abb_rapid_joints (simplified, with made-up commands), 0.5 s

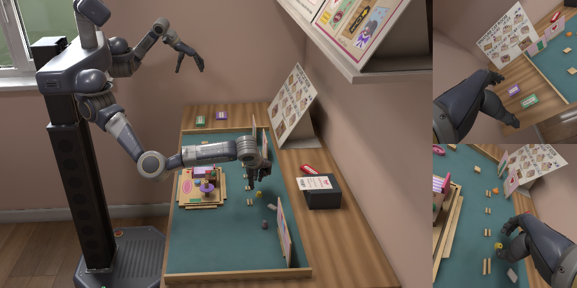R joints 38 62 -50 49 77 -81 -65, 613 -268 869, 0 1 -100, 46 89 1, 39, tips 15 19 124, 23 73 125, 6 74 125, -10 40 66, -22 39 60. L joints 91 77 -48 119 83 -98 19, 367 367 1091, 0 0 -100, -100 0 0, 96, tips 15 12 123, 21 -106 124, 4 -106 125, -13 -107 122, -28 -104 102. Torso joints 560. Base. Camera 479 -1437 1697, 0 87 -49, 100 -2 -4
T_ROB_R: MoveAbsJ [37.8,61.9,-50.3,48.9,77.0,-80.5,-65.4], v10, fine, tool0;
T_ROB_R: g_MoveTo 39.0;
T_ROB_R: Set_thumb [14.8,19.4,124.5];
T_ROB_R: Set_index [23.3,73.1,125.4];
T_ROB_R: Set_middle [5.9,73.8,125.3];
T_ROB_R: Set_ring [-9.5,40.1,65.6];
T_ROB_R: Set_little [-21.6,39.0,59.6];
T_ROB_L: MoveAbsJ [91.0,76.6,-48.5,119.0,83.0,-98.2,19.2], v10, fine, tool0;
T_ROB_L: g_MoveTo 96.0;
T_ROB_L: Set_thumb [15.1,12.0,123.1];
T_ROB_L: Set_index [21.1,-105.7,124.2];
T_ROB_L: Set_middle [4.0,-106.2,125.3];
T_ROB_L: Set_ring [-12.5,-106.9,121.5];
T_ROB_L: Set_little [-28.1,-104.4,102.2];
Set_torso [559.9];
Set_base [0.0,0.0,0.0];

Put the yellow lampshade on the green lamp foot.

T_ROB_R: MoveAbsJ [35.7,63.2,-49.5,43.8,76.5,-78.0,-66.2], v50, fine, tool0;
T_ROB_R: g_MoveTo 36.3;
T_ROB_R: Set_thumb [15.1,20.8,124.2];
T_ROB_R: Set_index [23.3,71.4,125.4];
T_ROB_R: Set_middle [5.9,72.1,125.2];
T_ROB_R: Set_ring [-9.5,40.1,66.3];
T_ROB_R: Set_little [-20.5,39.0,59.6];
Set_base [-0.1,0.1,0.0];
